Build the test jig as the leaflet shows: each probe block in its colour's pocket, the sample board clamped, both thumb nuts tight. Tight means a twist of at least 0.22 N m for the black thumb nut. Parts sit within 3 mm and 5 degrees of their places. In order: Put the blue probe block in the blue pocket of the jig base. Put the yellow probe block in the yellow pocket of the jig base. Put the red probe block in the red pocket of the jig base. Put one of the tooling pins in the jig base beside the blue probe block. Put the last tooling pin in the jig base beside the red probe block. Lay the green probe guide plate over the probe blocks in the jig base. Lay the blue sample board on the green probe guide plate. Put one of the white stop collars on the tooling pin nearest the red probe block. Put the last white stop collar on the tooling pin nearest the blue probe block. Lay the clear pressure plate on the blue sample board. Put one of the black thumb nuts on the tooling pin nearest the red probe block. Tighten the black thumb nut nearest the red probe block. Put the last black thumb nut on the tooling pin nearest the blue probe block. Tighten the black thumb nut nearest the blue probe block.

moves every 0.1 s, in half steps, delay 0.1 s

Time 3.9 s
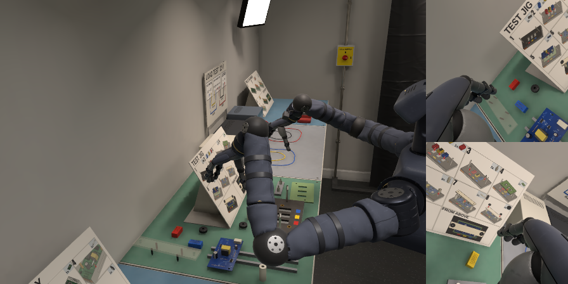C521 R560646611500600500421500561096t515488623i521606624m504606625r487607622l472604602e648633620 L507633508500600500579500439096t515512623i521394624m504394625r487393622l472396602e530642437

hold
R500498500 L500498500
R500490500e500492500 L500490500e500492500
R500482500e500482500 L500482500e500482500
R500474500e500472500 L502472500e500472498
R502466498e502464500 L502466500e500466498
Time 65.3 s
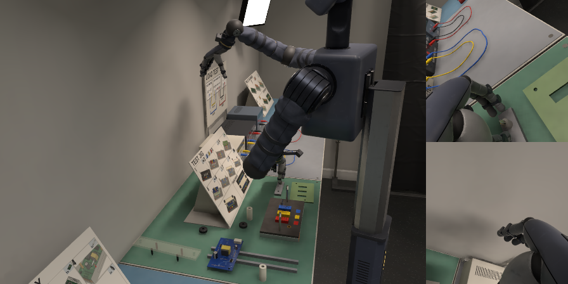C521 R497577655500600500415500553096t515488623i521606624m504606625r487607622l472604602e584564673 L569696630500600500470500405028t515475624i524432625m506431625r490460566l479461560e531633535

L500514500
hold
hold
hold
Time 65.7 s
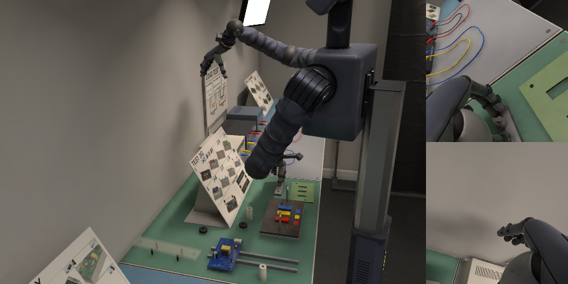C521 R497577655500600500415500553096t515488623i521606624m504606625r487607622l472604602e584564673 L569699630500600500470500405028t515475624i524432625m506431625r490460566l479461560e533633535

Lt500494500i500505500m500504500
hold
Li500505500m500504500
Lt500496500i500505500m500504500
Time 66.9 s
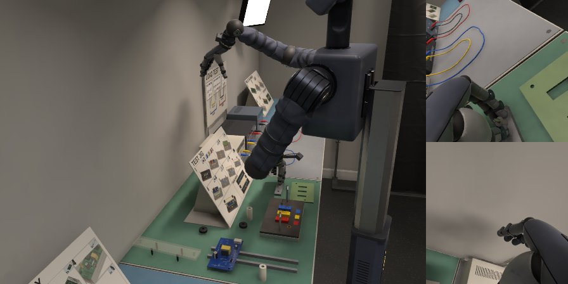C521 R497577655500600500415500553096t515488623i521606624m504606625r487607622l472604602e584564673 L569699630500600500470500405008t515465625i524443626m506443626r490460566l479461560e532633535

Lt501490497i499505498l501500497
L500490500r500500497l501500497
L500476500r500500497l501500497
L500456500500504500500r500500497
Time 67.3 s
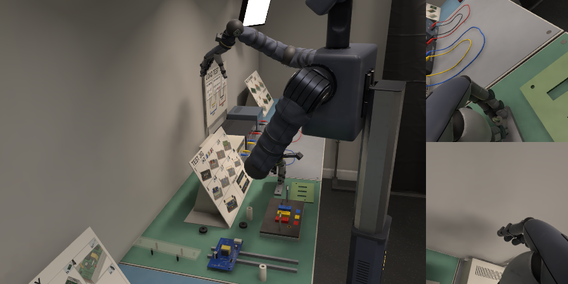C521 R497577655500600500415500553096t515488623i521606624m504606625r487607622l472604602e584564673 L569697631500600500470500405006t515464624i524444625m507442625r490460563l479461556e532633535

L500438500500512500500r500500497l500500498
L500424492500520500500t501490497i499506498r500500497l500500498e447468510
L498412477498526500500m499504498l500499498e434460506
L495418450498534500500t501489496m499505497r500499498l500499498e429462486
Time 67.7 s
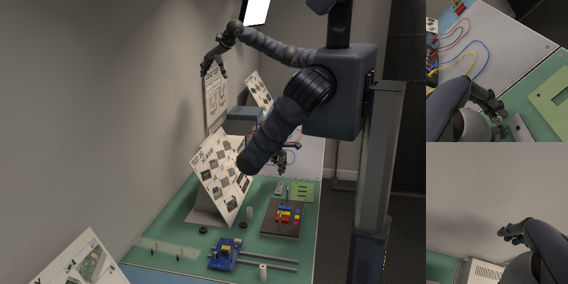C521 R497577655500600500415500553096t515488623i521606624m504606625r487607622l472604602e584564673 L569683629500600501460501408006t515464624i524444625m507442625r490460559l479461553e526630536

L494438415498542500500t502488496i498506498
L492460391500546500500m500505498r500499498l500499499
L490476380500550498500t502489497i498507498r499499499
L491486378498552500500
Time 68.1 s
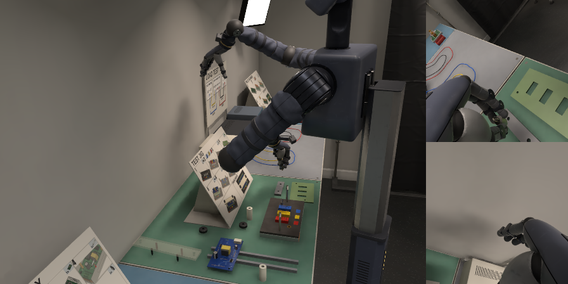C521 R497577655500600500415500553096t515488623i521606624m504606625r487607622l472604602e584564673 L567671608500600501430501428005t515463624i524443626m506442625r490459557l479459552e507621524

L491492378498554500500
L490498380496556499500r500498499l500499499
L490500380496556499500
L491502378498556500500
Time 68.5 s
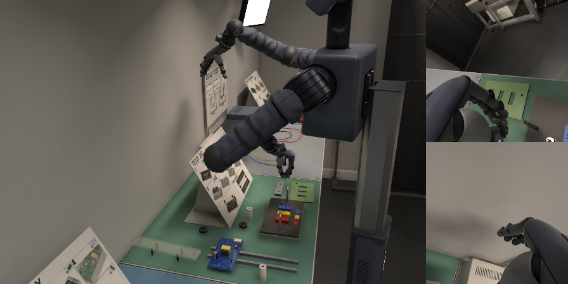C521 R497578655500600500415500553096t515488623i521606624m504606625r487607622l472604602e584564673 L565669582500600501408500461005t515463624i524444626m506443625r490457556l478458551e497613510

L491506376498554498500
L491510378498552498500
L490514380498550500500
L492524384498546500500
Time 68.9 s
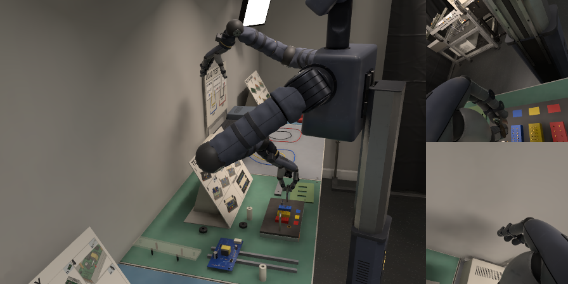C521 R497577655500600500415500553096t515488623i521606624m504606625r487607622l472604602e584564673 L563671559500600501400500494005t515463624i524444626m506443625r490457556l478458551e494608500

L492538393498542500500
L495556420498536500500
L498570459498528500500e509514508
L500570490498518500500
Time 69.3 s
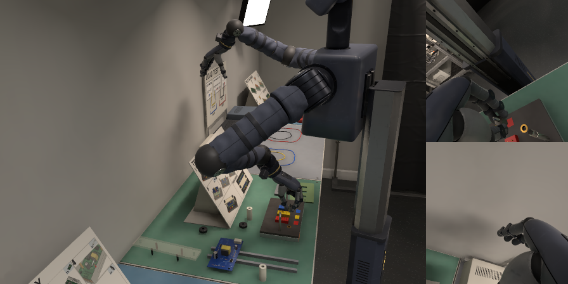C521 R497577655500600500415500553096t515488623i521606624m504606625r487607622l472604602e584564673 L561680540501600500403501523005t515463624i524444626m506443625r490457556l478458551e494606489

L500558502500512502500
L500538502
L500516498500502500500
hold
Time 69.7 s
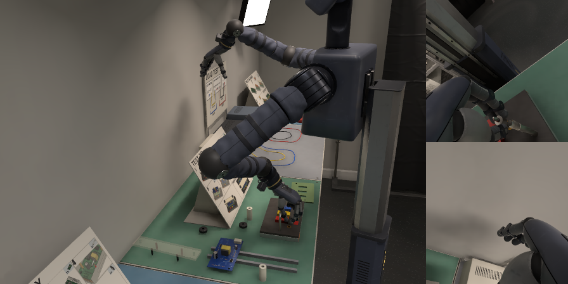C521 R497578656500600500415500553096t515488623i521606624m504606625r487607622l472604602e584564673 L561691540500600500405500530005t515463624i524444626m506443625r490457556l478458551e496610493

hold
hold
L500502502498500500500
L498504502496500497500
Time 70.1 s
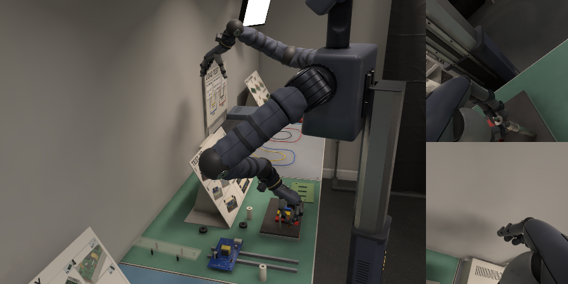C521 R497577655500600500415500553096t515488623i521606624m504606625r487607622l472604602e584564673 L561691539501600499405501530005t515463624i524444626m506443625r490457556l478458551e496610494

L498504502494500497500
L496504499494500497500
L498504500496500499500
L498506500
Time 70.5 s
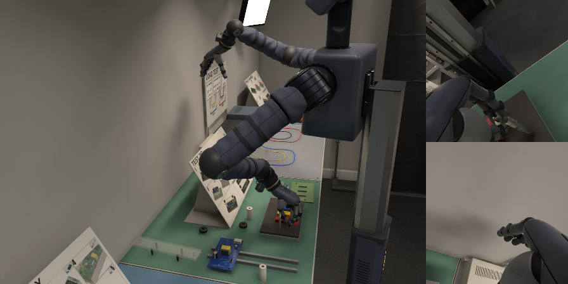C521 R497577655500600500415500553096t515488623i521606624m504606625r487607622l472604602e584564673 L561692539503600496405504530005t515463624i524444626m506443625r490457556l478458551e496611495

L500508500
L500508500
hold
L500504498
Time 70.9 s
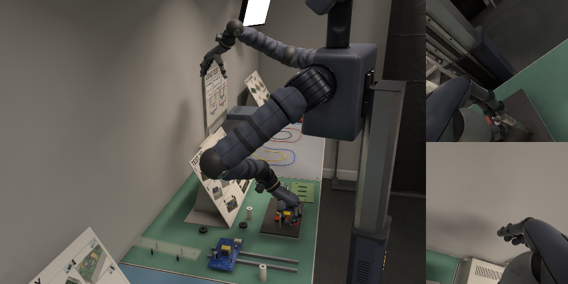C521 R497577655500600500415500553096t515488623i521606624m504606625r487607622l472604602e584564673 L560693539502600496405504530005t515463624i524444626m506443625r490457556l478458551e497611495

hold
hold
L500502500500504500500
L500500500500510500500
